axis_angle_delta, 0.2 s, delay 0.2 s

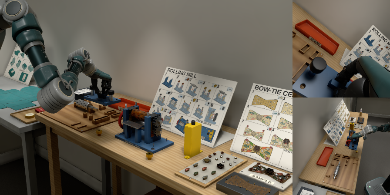R 331 -392 175, 6 -5 -100, 79 -61 8, 7, tips 16 36 124, 24 58 126, 7 58 125, -10 43 56, -22 42 51. Base. Camera -1207 -813 648, 95 13 -29, 14 -99 0

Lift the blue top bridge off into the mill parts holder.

position: 0.8 3.0 -1.9; rotation: 0.86 -0.15 0.48 0.1; gripper: 0.0; thumb: 1.1 5.2 -4.1; index: -0.8 -3.6 -2.2; middle: -0.3 -2.7 -1.9; ring: 0.0 0.0 0.0; little: 0.0 0.0 0.0
base: 0.0 0.0 0.0
